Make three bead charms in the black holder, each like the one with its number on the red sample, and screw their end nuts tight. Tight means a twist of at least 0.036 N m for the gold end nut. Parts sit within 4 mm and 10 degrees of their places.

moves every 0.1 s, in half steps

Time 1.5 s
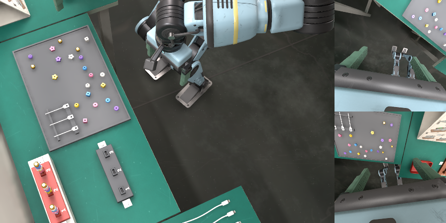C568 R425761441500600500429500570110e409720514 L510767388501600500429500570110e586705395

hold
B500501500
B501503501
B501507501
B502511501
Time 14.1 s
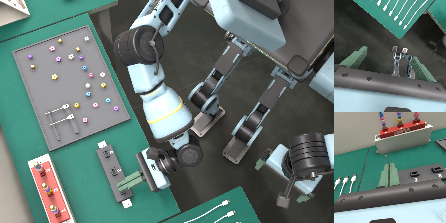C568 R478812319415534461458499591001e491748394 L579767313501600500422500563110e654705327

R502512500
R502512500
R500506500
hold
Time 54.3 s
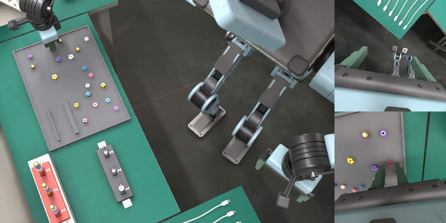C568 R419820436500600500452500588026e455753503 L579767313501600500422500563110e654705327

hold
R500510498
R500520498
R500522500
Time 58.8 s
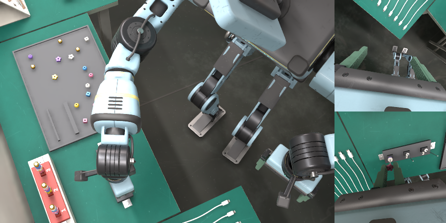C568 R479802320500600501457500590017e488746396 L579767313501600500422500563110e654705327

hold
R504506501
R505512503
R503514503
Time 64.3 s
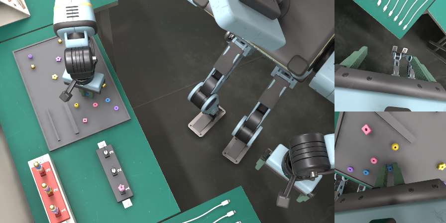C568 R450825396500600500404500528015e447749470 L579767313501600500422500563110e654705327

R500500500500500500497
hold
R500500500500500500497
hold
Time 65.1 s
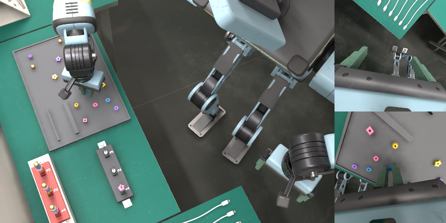C568 R451819395500600500404500529012e447747470 L579767313501600500422500563110e654705327

R523442440500518500500
R530446419500524500500
R535454410500530500500e514470409
R535460408500534500500e521468406
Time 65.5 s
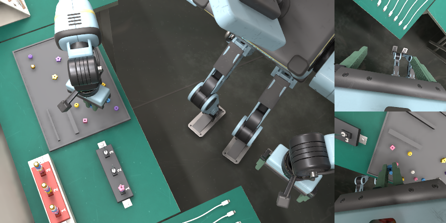C568 R458808377500600500412500548012e449742455 L579767313501600500422501563110e654705327

R535460408500536500500
R535464410498536500500
R535470410498536500500
R535480408500536500500
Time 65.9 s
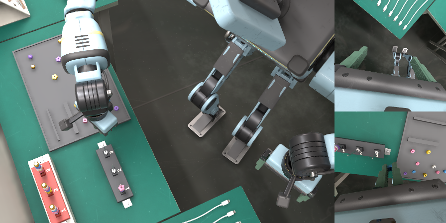C568 R465801357500600500429500571012e456737435 L579767313501600500422501563110e654705327

R538492404500536500500
R539500400498536500500
R539502400498532500500e569506406
R536504404500526500500e578514410
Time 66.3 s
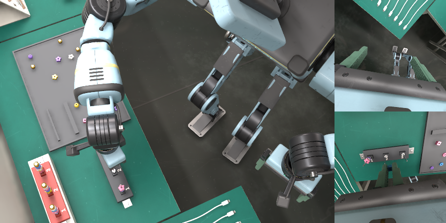C568 R474800335500600501450500586012e469739414 L579767313501600500422501563110e654705327

R533504409498522501500
R526504426498512501500
R519504447500504502500
R510502469
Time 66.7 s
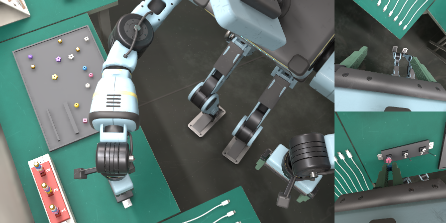C568 R479801320500600501457499590012e486744397 L579767313501600500422501563110e654704327

hold
hold
hold
R502508500
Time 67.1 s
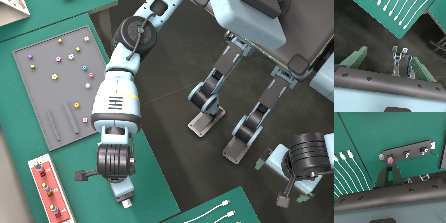C568 R479801320500600500457500590012e488745396 L579767313501600500422500563110e654704327

R505514503
R503514503
R500510500
R500510500
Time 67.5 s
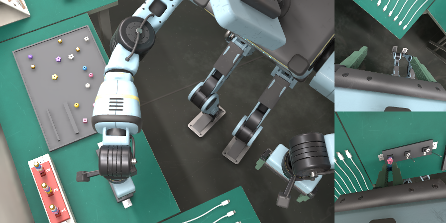C568 R480804320500600500457500590012e487746396 L579767313501600500422500563110e654704327

R502508500
R500504500
hold
hold
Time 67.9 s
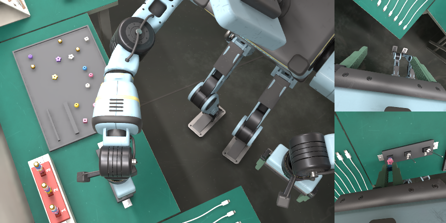C568 R480805320500600500457500590012e487746396 L579767313501600500422500563110e654704327

R500514500
R500526500
R500530500
R500524500
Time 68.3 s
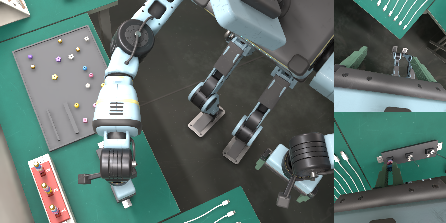C568 R480809320500600500457500590012e487749396 L579767313501600500422500563110e654704327

R500516500
R500508500498500500507
hold
R500500500500500500500
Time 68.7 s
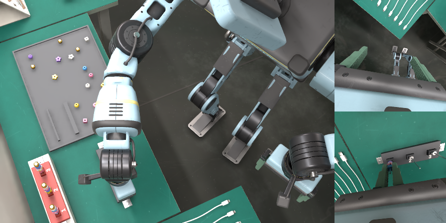C568 R480812320500600500457500590012e486750397 L579767313501600500422500563110e654704327

R500500500
hold
hold
hold
hold
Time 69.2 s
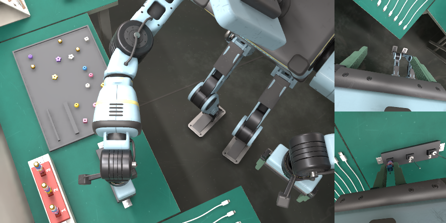C568 R480812320500600500457500590019e486750397 L579767313501600500422500563110e654704327

R500496500
R500478500
R499458504500500500504
R492448523
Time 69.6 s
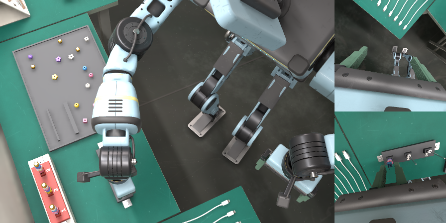C568 R480807320500600500457500590022e486747397 L579767313501600500422500563110e654704327

R482452549
R471470575
R465492592e419464587
R463504600
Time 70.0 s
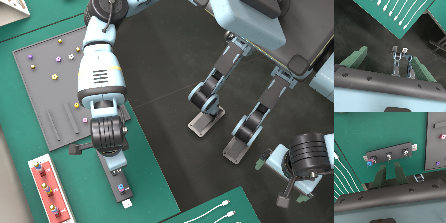C568 R473801338499600499457500590023e470738412 L579767313501600500422500563110e654705327

R465506601
R463508600
R463512600
R463520598
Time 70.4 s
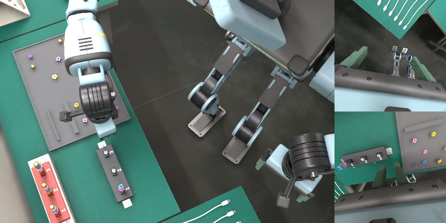C568 R465803360500600499457501590023e457736433 L579767313500600500422500563110e654705327

R464526596
R464530596e471508592
R464530596e478508589
R466530595
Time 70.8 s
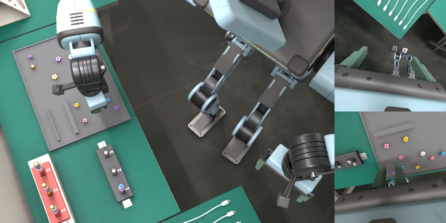C568 R458809381500600499457501590023e450738454 L579767313500600500422500563110e654705327

R464530594
R465536590
R470538581
R479536561
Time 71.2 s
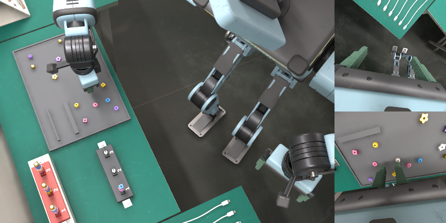C568 R451817400500600499457501590023e448744474 L579767313501600500422500563110e654705327

R487530538
R493518519
hold
hold
hold
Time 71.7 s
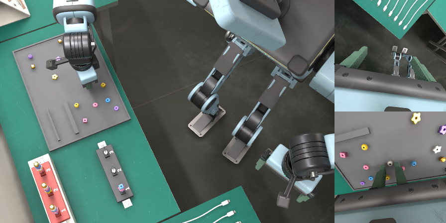C568 R450820404500600500457500590023e448747478 L579767313501600500422500563110e654705327

R498510500
R498520500e499500494
R498522500
R500518498500500500497
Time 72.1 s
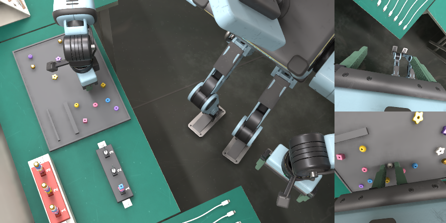C568 R449823404500600500457500590023e448747477 L579767313501600500422500563110e654705327

R500514500
R500506500
R500502498
R500502498500500500497
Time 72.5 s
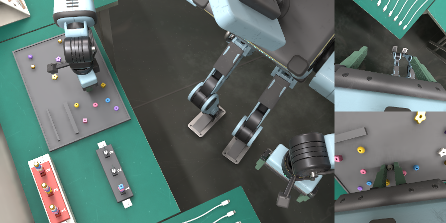C568 R449825404500600500457500590020e448748477 L579767313501600500422500563110e654705327

R500500500
R502500500500500500497
hold
R500500500500500500497
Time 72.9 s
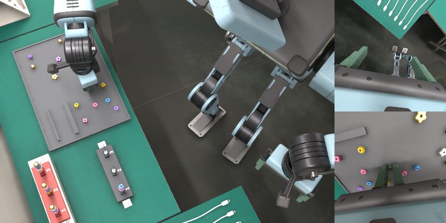C568 R450825404500600500457500590014e448748477 L579767313501600500422500563110e654705327

hold
R500496500
R500480500
R501460494
R512448470
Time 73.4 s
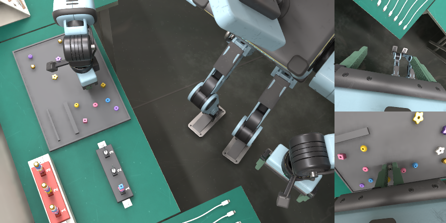C568 R450822403500600500457500590013e448746477 L579767313501600500422500563110e654705327

R521446441
R527454422e502466424
R532462413
R533466409
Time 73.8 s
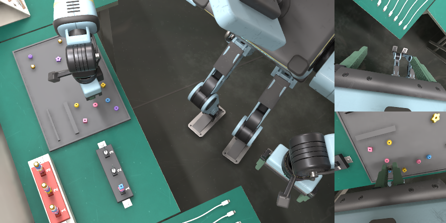C568 R454811390500600500457500590013e449740462 L579767313501600500422500563110e654704327

R533468409
R533468409
R533468409e528480412
R533472409
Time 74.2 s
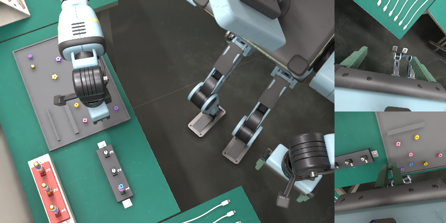C568 R462803367500600500457500590013e453736442 L579767313501600500422501563110e654704327

R533478407
R536490406
R536498406
R534502403
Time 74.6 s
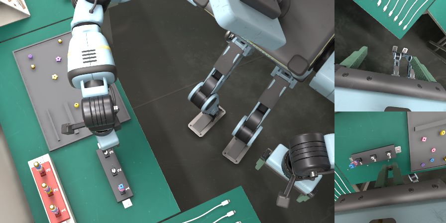C568 R469800349500600501457500590013e463737422 L579767313501600500422501563110e654704327

R534504405
R533504409
R529504415
R523502432
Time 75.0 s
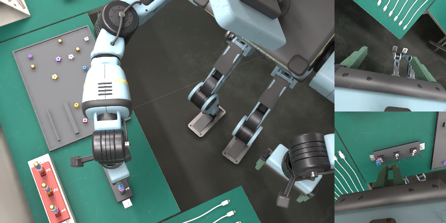C568 R477801326500600501457500590013e479743403 L579767313501600500422501563110e654704327

R516502452
R506502477
hold
hold
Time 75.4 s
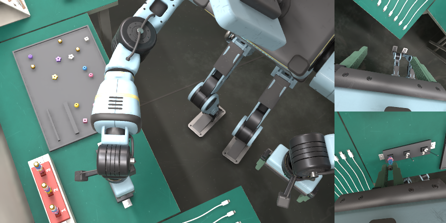C568 R479801320500600500457500590013e488745396 L579767313501600500422500563110e654704327

hold
R502506500
R506512501
R504514501
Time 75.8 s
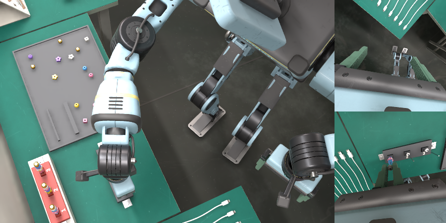C568 R480803320500600500457500590013e487746396 L579767313501600500422500563110e654704327

R500510500
R500510500
R500508500
R500506502
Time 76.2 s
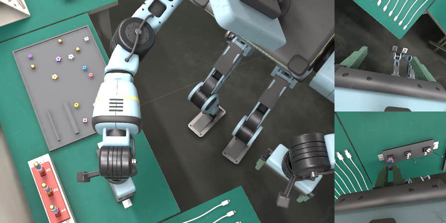C568 R480805320500600500457500590013e487747396 L579767313501600500422500563110e654704327

hold
R500500500
hold
hold
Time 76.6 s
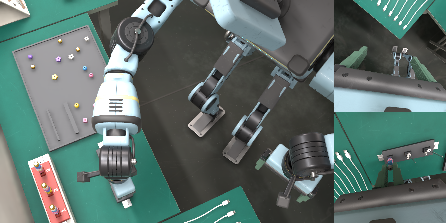C568 R480805320500600500457500590013e487747397 L579767313501600500422500563110e654704327

R500510500
R500522500
R500520500
R500510500500500500508
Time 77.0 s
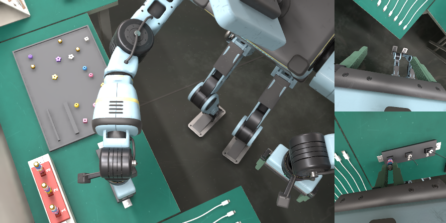C568 R480808320500600500457500590013e486749397 L579767313501600500422500563110e654704327

hold
hold
hold
R500496500500500500504
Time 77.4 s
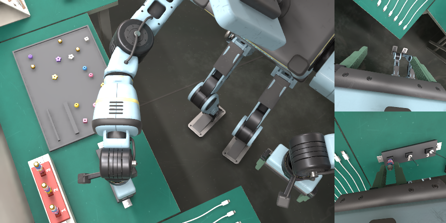C568 R480809320500600500457500590021e486749397 L579767313501600500422500563110e654704327

R500478500
R497460505
R477460534500504500500e458460535 Le500502500
R459472564500508500500
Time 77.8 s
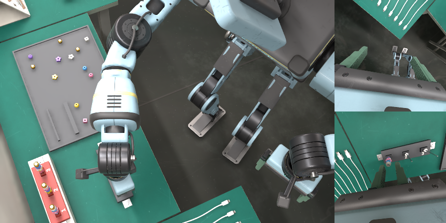C568 R478802323500600500458500591025e483744400 L579767313501600500422500563110e654705327

R446488584500510500500
R443500589500512498500
R443504591500516498500
R442504593500518500500
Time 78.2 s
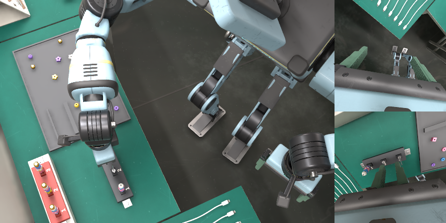C568 R466801342500600500467500594025e465738419 L579767313500600500422500563110e654705327

R442508593500518500500e448488586
R443514589500518498500
R443518589502520499500
R443522589502520500500
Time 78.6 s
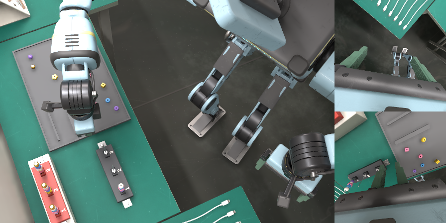C568 R453804362500600500481500598025e454737438 L579767313500600500422500563110e654705327

R443522589500520500500
R443524589500520500500e478510581
R443524589502520500500e484510581
R444524587500518500500e489510580
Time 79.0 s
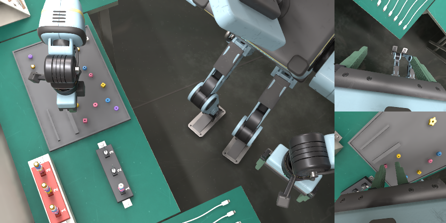C568 R441809382499600500496500600025e449740457 L579767313501600500422500563110e654705327

R445522589500516498500
R445524589502516500500
R446530586502514500500
R450532576500510500500
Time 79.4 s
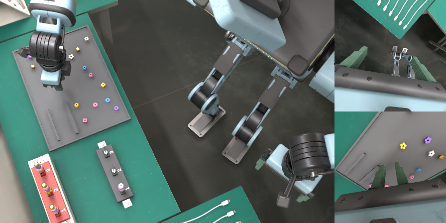C568 R429815401500600500508500600025e448744474 L579767313501600500422500563110e654705327

R463532559500506500500
R476528537500504500500
R487516518
hold
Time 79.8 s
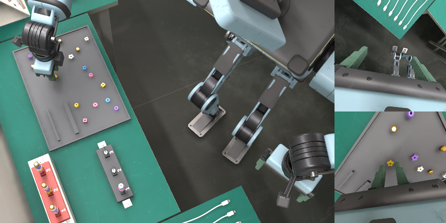C568 R423820411500600500511500599025e449748481 L579767313501600500422500563110e654705327

hold
hold
hold
R500510500
R500520500
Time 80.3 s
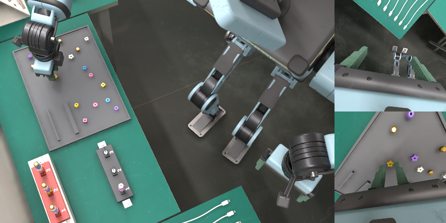C568 R423820411500600500511500599025e449748481 L579767313501600500422500563110e654705327

R500522500
R500518500500498500500
R500514500
R500508500
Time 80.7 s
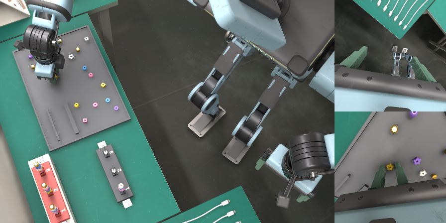C568 R423825411500600500510500599025e448749480 L579767313501600500422500563110e654705327

hold
hold
R500500500500500500497
hold
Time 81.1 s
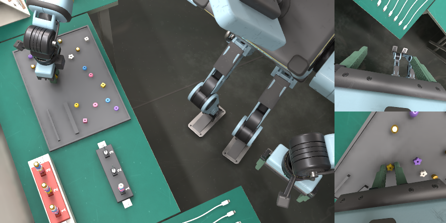C568 R423826411500600500510500599022e448749480 L579767313501600500422500563110e654705327

R500500500500500500497
hold
R500500500500500500497
hold
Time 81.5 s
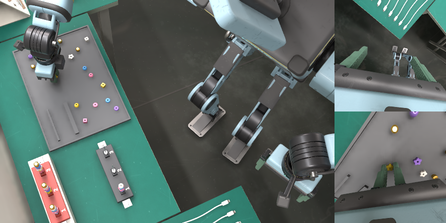C568 R423826411500600500510500599017e448749480 L579767313501600500422500563110e654705327

R500500500500500500497
hold
R500496500
R500480500e502488500
R504460493e502478499
R520450470500496500500
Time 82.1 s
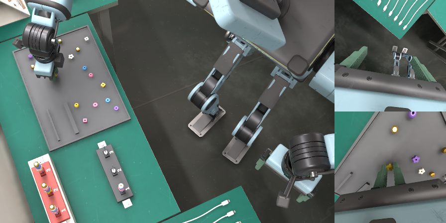C568 R423821410500600500510500599017e449747480 L579767313501600500422500563110e654705327

R536452445500490500500
R547460425502486500500
R554470416502484500500
R556474415500482500500
